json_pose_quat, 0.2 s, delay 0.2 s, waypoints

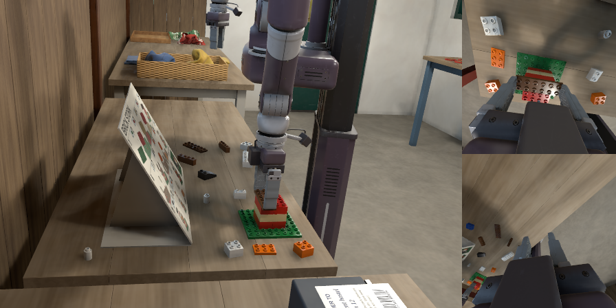R 284 -361 323, 1 0 -100, -33 -94 0, 37. L 45 408 82, 0 0 -100, 28 -96 0, 89. Base. Camera 52 1345 525, 8 -93 -35, -99 -11 7
{"right": {"position": [0.284, -0.361, 0.323], "rotation": [0.001, 0.986, -0.169, 0.003], "gripper": 0.037}, "left": {"position": [0.045, 0.408, 0.082], "rotation": [0.001, -0.990, -0.140, -0.002], "gripper": 0.089}, "base": [0.000, 0.000, 0.000]}

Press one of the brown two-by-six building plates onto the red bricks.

{"left": {"position": [0.045, 0.408, 0.080], "rotation": [0.000, -0.990, -0.140, -0.002], "gripper": 0.094}}
